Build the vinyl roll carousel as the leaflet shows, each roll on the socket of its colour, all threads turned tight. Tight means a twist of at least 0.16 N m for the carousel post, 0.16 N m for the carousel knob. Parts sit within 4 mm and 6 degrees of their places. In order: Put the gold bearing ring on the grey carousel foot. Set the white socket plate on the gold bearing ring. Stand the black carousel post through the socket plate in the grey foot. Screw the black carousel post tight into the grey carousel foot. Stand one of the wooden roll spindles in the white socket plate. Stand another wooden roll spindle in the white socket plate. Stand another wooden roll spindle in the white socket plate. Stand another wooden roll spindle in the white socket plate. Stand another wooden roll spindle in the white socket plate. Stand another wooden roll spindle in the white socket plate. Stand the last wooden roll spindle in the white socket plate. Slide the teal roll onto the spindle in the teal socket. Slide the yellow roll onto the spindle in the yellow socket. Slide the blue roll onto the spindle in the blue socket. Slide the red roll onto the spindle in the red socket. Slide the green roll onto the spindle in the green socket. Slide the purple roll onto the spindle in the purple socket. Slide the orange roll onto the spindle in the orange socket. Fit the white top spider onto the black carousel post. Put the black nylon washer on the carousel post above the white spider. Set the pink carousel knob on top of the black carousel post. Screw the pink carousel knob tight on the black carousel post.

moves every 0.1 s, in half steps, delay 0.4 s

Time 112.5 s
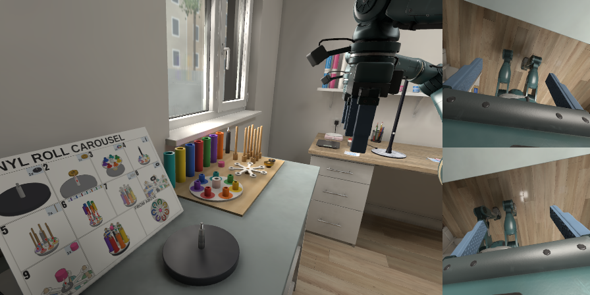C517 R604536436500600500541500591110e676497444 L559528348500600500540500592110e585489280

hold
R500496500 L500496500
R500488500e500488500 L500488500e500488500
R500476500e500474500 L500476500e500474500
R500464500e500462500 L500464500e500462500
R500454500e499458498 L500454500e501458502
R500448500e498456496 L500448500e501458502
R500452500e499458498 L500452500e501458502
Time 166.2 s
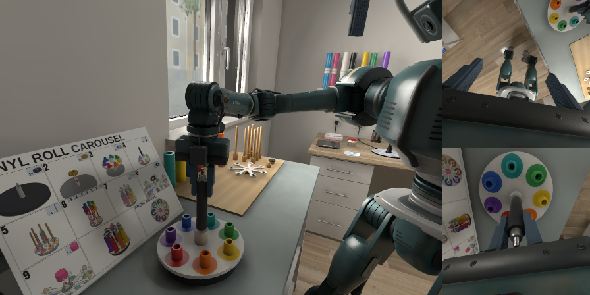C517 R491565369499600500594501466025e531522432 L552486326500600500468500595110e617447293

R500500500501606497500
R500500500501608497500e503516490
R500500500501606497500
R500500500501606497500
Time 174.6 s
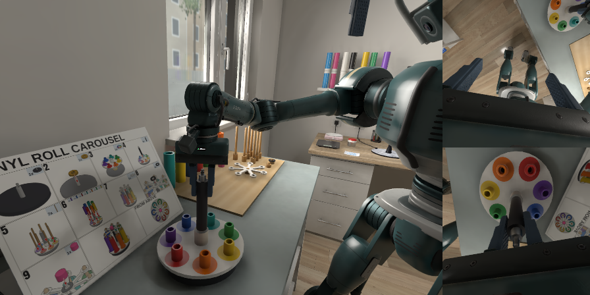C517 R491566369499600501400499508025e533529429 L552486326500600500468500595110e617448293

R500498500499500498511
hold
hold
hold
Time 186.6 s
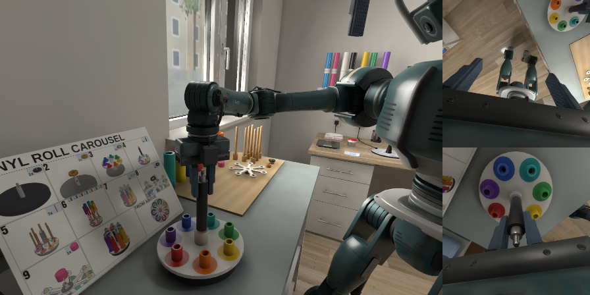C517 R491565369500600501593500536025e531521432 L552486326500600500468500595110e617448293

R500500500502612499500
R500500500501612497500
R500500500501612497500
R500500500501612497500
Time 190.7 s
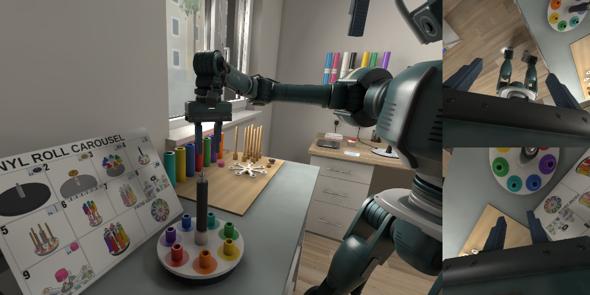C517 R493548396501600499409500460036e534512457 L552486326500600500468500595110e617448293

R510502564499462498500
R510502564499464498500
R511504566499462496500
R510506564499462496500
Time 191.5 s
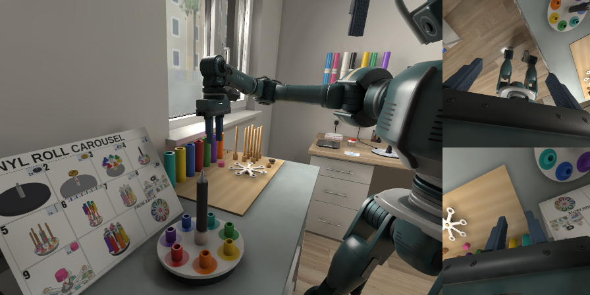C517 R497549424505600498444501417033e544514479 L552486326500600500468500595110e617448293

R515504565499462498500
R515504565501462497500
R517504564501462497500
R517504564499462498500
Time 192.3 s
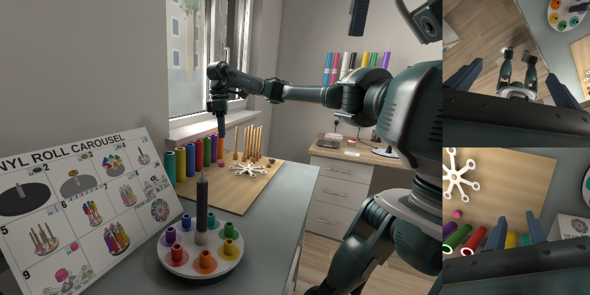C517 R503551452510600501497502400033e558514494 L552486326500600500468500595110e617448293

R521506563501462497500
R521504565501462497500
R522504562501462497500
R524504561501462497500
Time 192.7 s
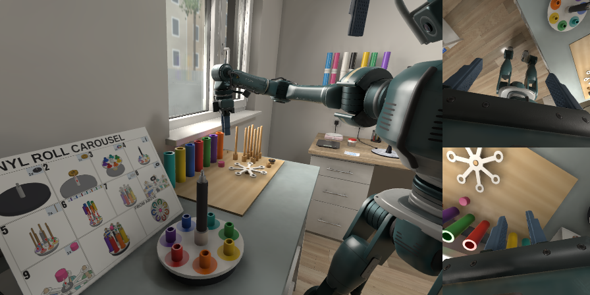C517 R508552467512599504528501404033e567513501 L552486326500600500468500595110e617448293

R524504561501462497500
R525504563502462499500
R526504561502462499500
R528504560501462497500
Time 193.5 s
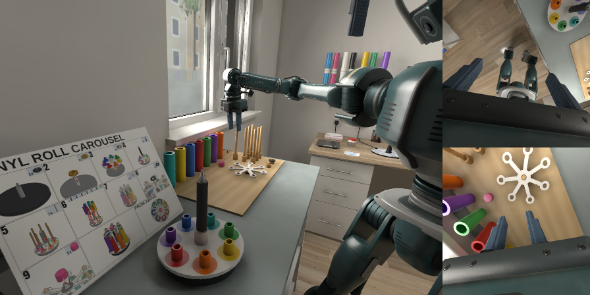C517 R517554493510599511573501431033e583511509 L552486326500600500468500595110e617448293

R535504555502462499500e550496508
R537504555504462499500
R539504554504462499500
R538504552502462499500
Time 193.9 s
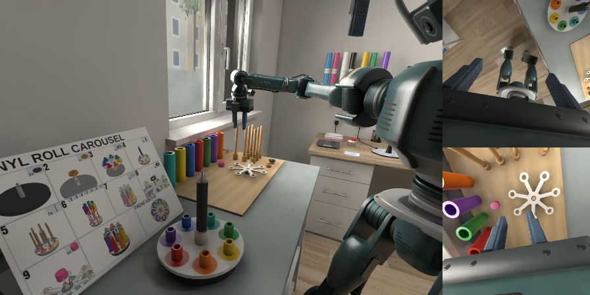C517 R524555507508599515590500457033e596509512 L552486326500600500468500595110e617448293

R542506551502462499500
R543506548502464499500
R541504543502466499500
R536502534502470499500e541502496
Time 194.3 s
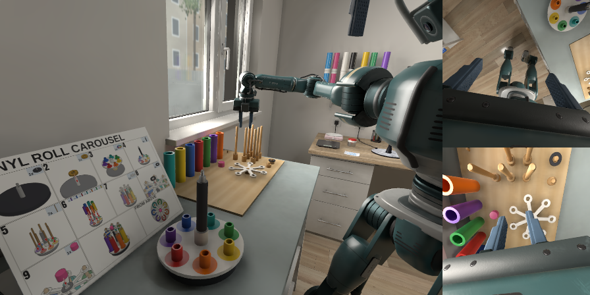C517 R531556517504598518598500480033e604508513 L552486326500600500468500595110e617447293

R528502524502476499500
R519502517500484500500
R509500507
R503500503
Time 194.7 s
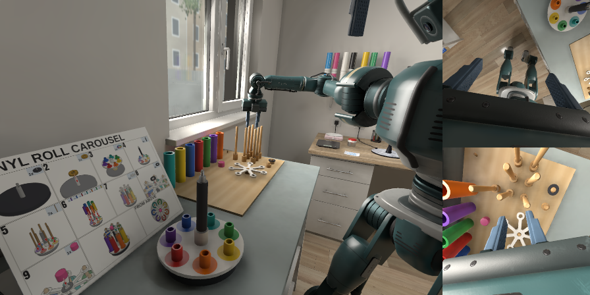C517 R540558527499598520600499507033e616506512 L552486326500600500468500595110e617447293

R500500500
hold
R500502500
R498516501
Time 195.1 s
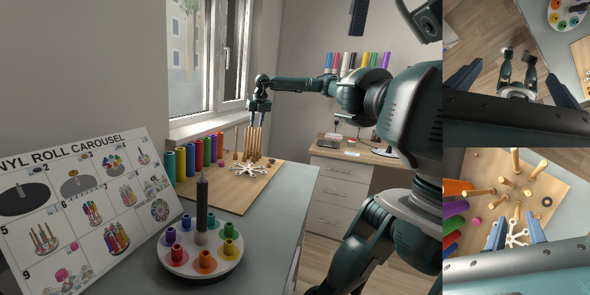C517 R545558531497598520598499519033e621506512 L552486326500600500468500595110e617448293

R498534501
R499548503
R498554501
R500546500
R500534500e496510501
R500518500
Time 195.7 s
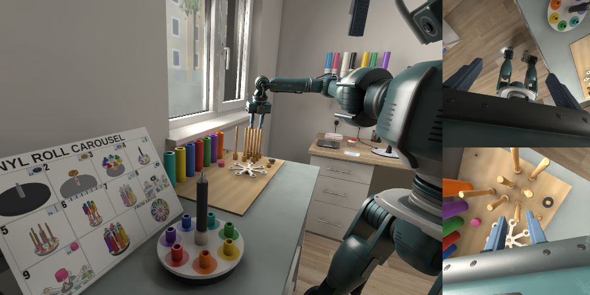C517 R544563531497598520598499519033e621506512 L552486326500600500468500595110e617448293

R500506500
hold
R500500500500500500467
hold
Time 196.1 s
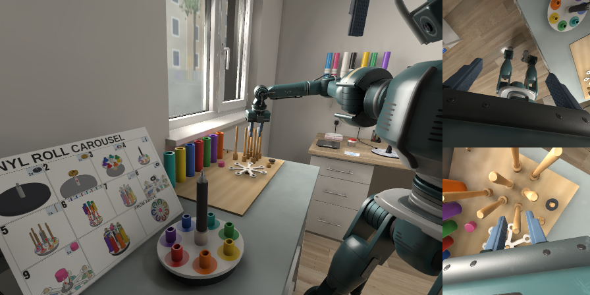C517 R544572531497598520598499519033e620508512 L552486326500600500468500595110e617447293

hold
hold
hold
hold
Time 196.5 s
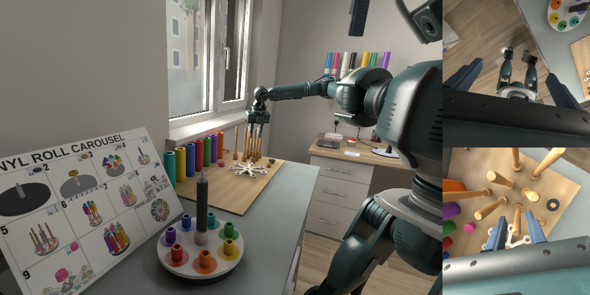C517 R544572531497598520598499519028e620508512 L552486326500600500468500595110e617447293

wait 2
R500488500
R500474500
R502460499
R499454496500498500500
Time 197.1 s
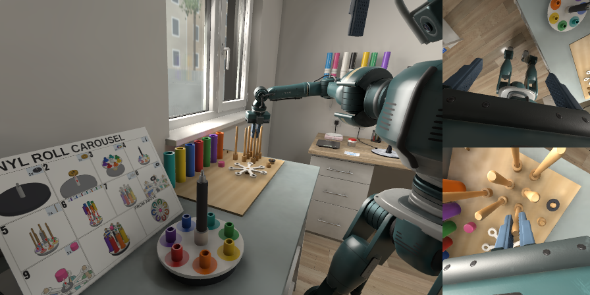C517 R544572531497598520598499519011e620508512 L552486326500600500468500595110e617448293

R485448488502494499500
R468446476502490499500
R448454455500484500500e455504506
R433466437500478500500e443512506
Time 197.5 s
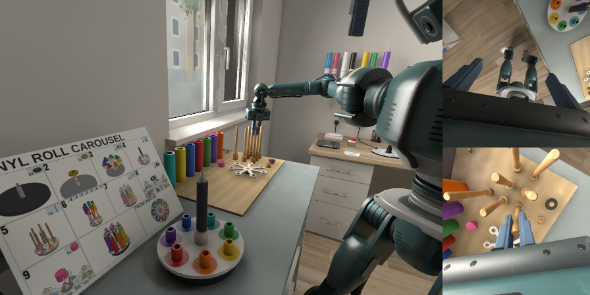C517 R544566531497598520598499520011e621506512 L552486326500600500468500595110e617447293

R428478424500476500500e431510504
R432486418500474500500e434508500
R435490413500474500500
R438494410498474501500
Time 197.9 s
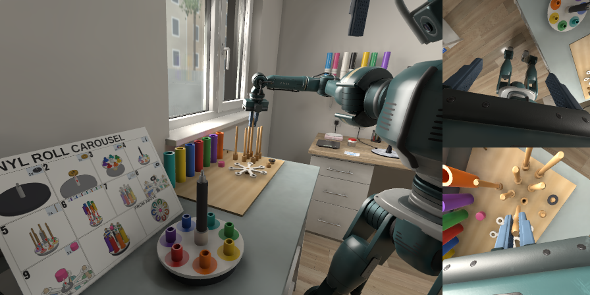C517 R538556526495598520596499527011e616506512 L552486326500600500468500595110e617448293

R443498408498474501500
R446500405500472500500
R448500404500472500500
R450500403500474500500
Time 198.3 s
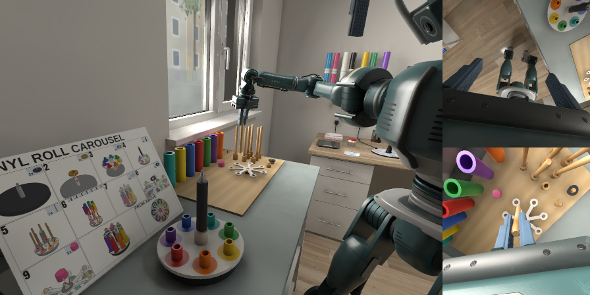C517 R523552509492598519590499544011e601508512 L552486326500600500468500595110e617448293

R454502402500474500500
R457502399498474501500
R459502398498474501500
R461502399500474500500
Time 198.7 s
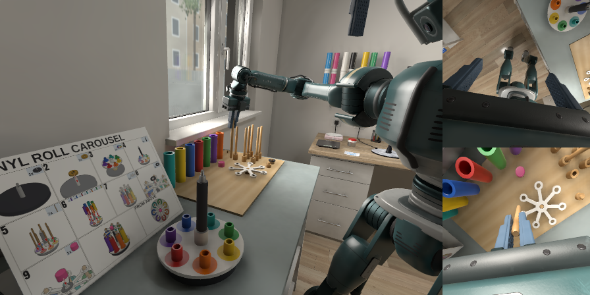C517 R511552488488598517579499562011e586510510 L552486326500600500468500595110e617448293

R463502397500474500500e428506454
R465502398500474500500e433504450
R465500398500474500500e436500447
R467502397498472501500e438504440
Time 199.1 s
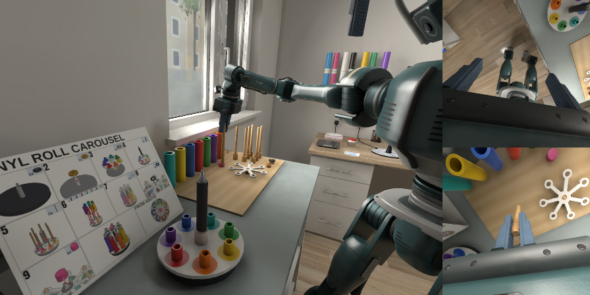C517 R502552467485598514566499576011e570513503 L552486326500600500468500595110e617448293

R468502395498472501500
R473502395500474500500
R474502392500474500500
R475502394498474501500
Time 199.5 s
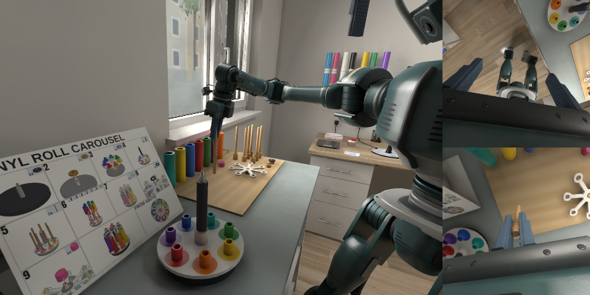C517 R494552445483598512550498587011e555514492 L552486326500600500468500595110e617448293

R475502394498474501500
R476500394500474500500
R478500393500472500500
R480502392498474501500
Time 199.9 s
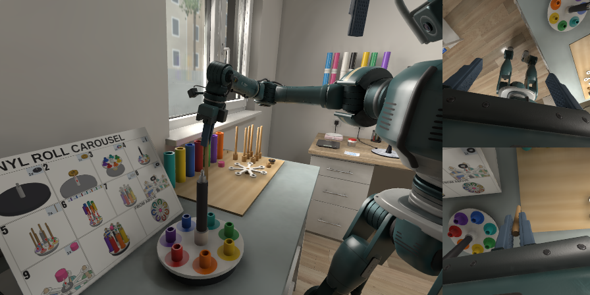C517 R488552422481598508531498595011e543515477 L552486326500600500468500595110e617447293

R482502392498474501500
R484502391501474502500
R485502393501474502500
R487502392498474501500
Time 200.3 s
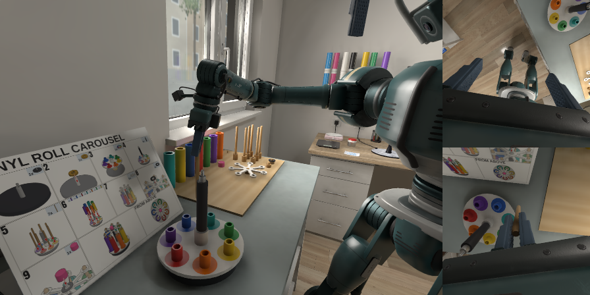C517 R483553396481598503509498600011e533515454 L552486326500600500468500595110e617447293

R489500400498474501500
R491500412500478500500
R495502434500484500500
R498500458498490501500
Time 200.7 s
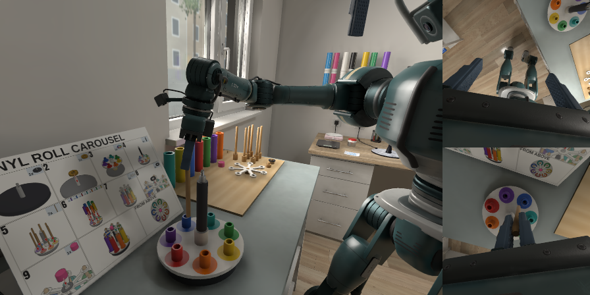C517 R479553373480598500490498599011e531513432 L552486326500600500468500595110e617447293

R498500482
hold
hold
R500500500
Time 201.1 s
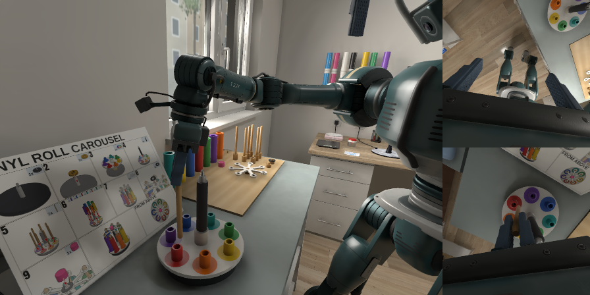C517 R478553357481598497476498597011e532511418 L552486326500600500468500595110e617447293

R500502500
R498512501
R496526499501498502500
R496534499
R498538501500500500500
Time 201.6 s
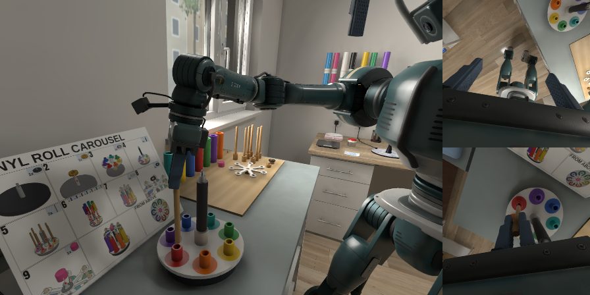C517 R478553354481598496474499597011e533511416 L552486326500600500468500595110e617447293

R500534500
R500528500
R500516500
hold
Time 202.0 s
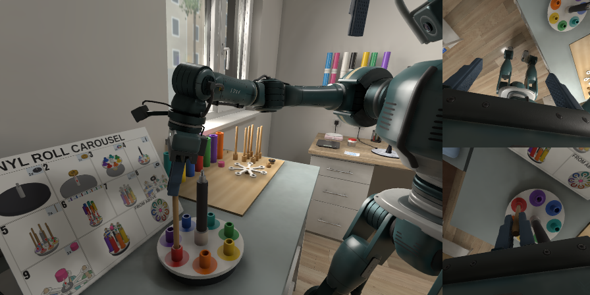C517 R477558354480598496473498596011e533513416 L552486326500600500468500595110e617447293

hold
R500502500500500500515
hold
hold
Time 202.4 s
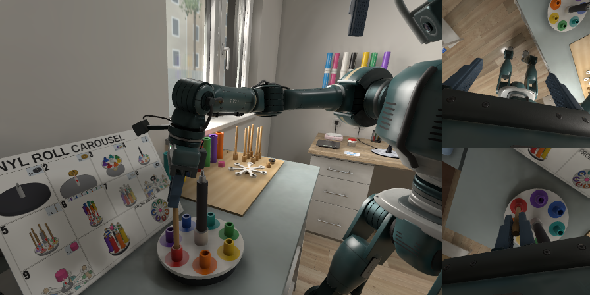C517 R477563354480598496474499596011e533516416 L552486326500600500468500595110e617447293

hold
hold
hold
hold
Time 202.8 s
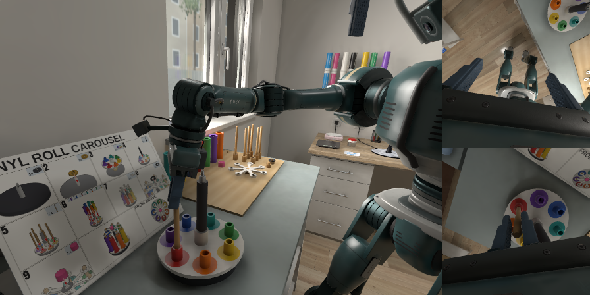C517 R477564354480598496474498596022e533516416 L552486326500600500468500595110e617447293

hold
hold
hold
hold
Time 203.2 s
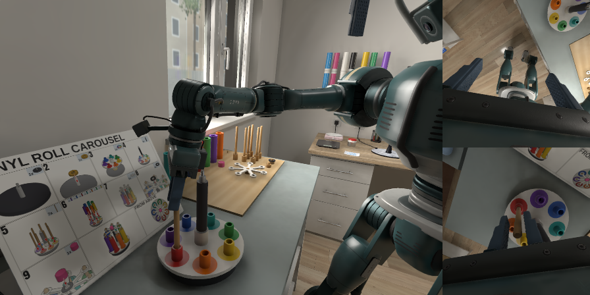C517 R477564354480598496474498596026e533516416 L552486326500600500468500595110e617447293

R500486500
R500470500
R501448502
R500436506500502500500
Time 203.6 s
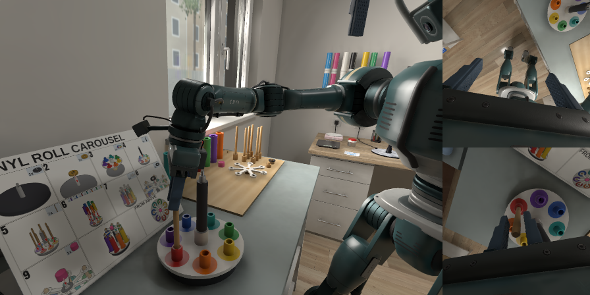C517 R477564354480598496474498596026e533516416 L552486326500600500468500595110e617447293

R499442522500506500500
R502462542501510497500
R504482571501516497500
R507498591499522498500
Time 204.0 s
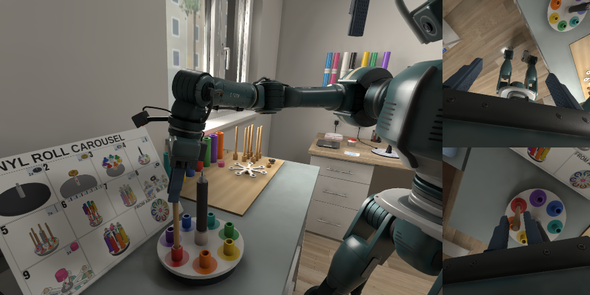C517 R477558354480598496474498596026e533513416 L552486326500600500468500595110e617447293

R514506603501524496500
R519506606501524496500
R521506605501526496500
R524506606501526496508
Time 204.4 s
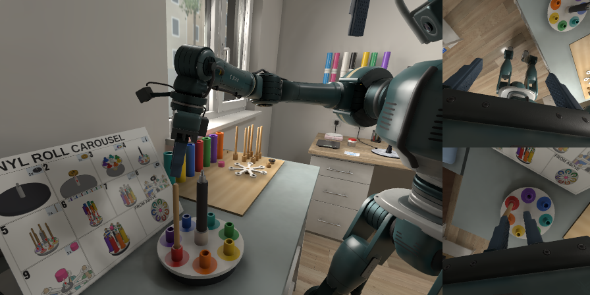C517 R478549363481598498481498598026e531509424 L552486326500600500468500595110e617447293

R525506606501526496500
R529506602501526496500
R531506604501526496500
R531506604499526498500
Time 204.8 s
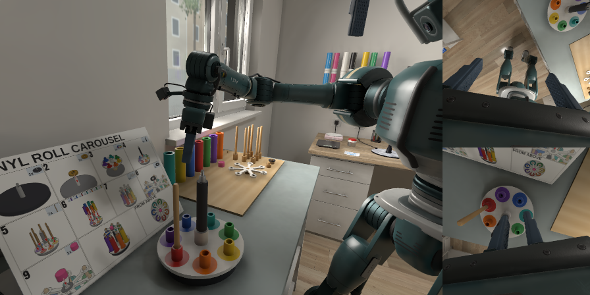C517 R481550385483598501500499600026e531512447 L552486326500600500468500595110e617447293

R533506603499524496500
R533506603499524496500
R535504602501526496500
R537506602501526496500
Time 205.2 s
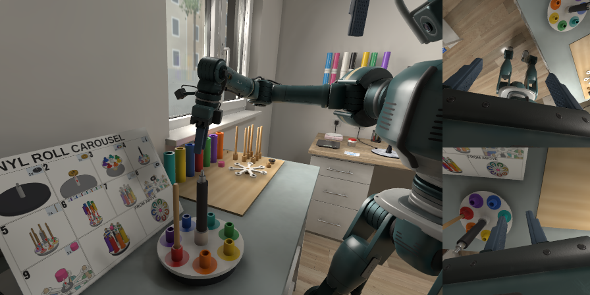C517 R487551408485599504519499598034e537514466 L552486326500600500468500595110e617447293

R536506600499526496500
R536506600499526496500
R539504601499526496500
R539504601499526496500
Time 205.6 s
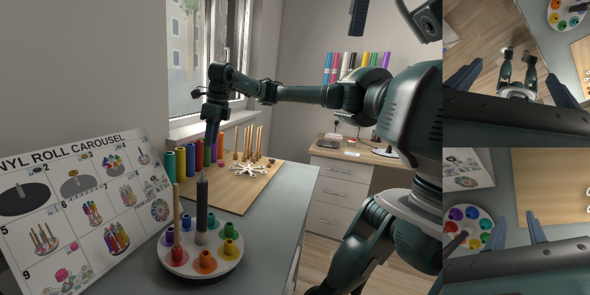C517 R494552430488599505537499593034e548515484 L552486326500600500468500595110e617447293

R538506599499526496500
R538506599499524498500
R539506601499524498500
R540506600497526497500
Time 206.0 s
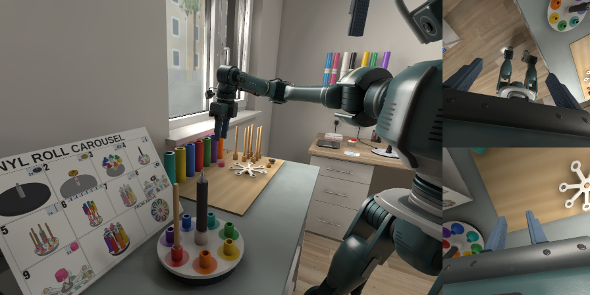C517 R502554452492599506554499584034e562514498 L552486326500600500468500595110e617447293

R540504598497526497500
R540504598499526498500
R538506599499526498500
R538506599497526497500e553494511
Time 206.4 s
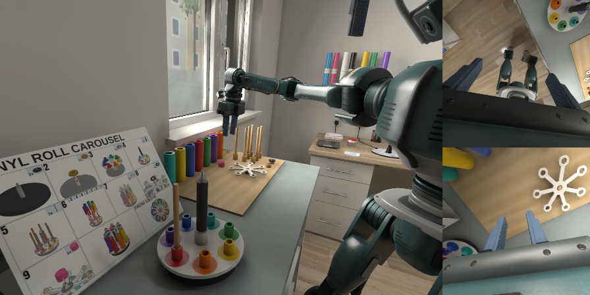C517 R510555474495600506569499572034e578512507 L552486326500600500468500595110e617447293

R538506599497526499500
R538506599497524499500
R538504599497524499500
R537504597497526499500
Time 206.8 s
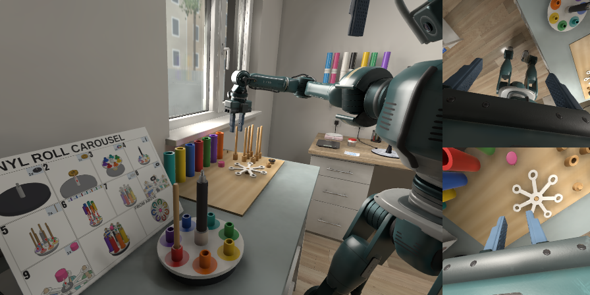C517 R519556495498600505582499558034e593508511 L552486326500600500468500595110e617447293

R533504592499524498500
R529504581499520498500
R519504559499514498500
R512504540500510500500
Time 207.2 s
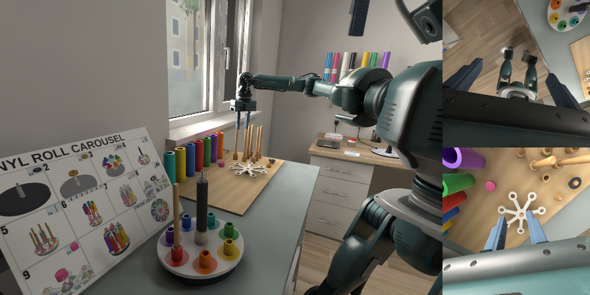C517 R527558516499600502591500542034e603507513 L552486326500600500468500595110e617448293

R505502519
R502500506500502500500
hold
hold
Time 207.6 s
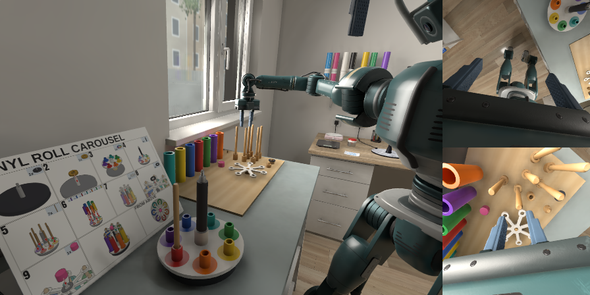C517 R533559533501600500596499527034e605506513 L552486326500600500468500595110e617448293

R498514501e498508501
R498532501e498508501
R499546503e500506500
R500552500
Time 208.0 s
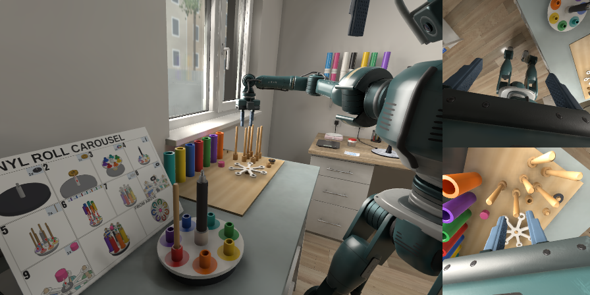C517 R534559535501600500597499525034e605505513 L552486326500600500468500595110e617448293

R500544500
R500532500
R500516500
hold
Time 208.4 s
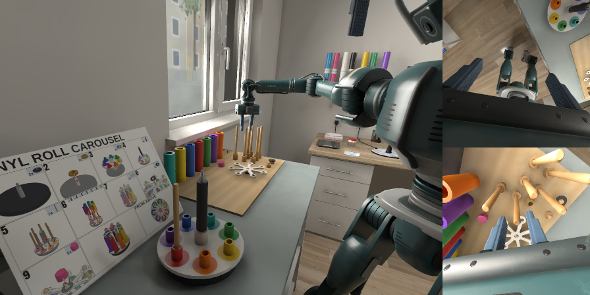C517 R533568536501600500597499525034e605507513 L552486326500600500468500595110e617448293

hold
R500500500500502500466
hold
hold
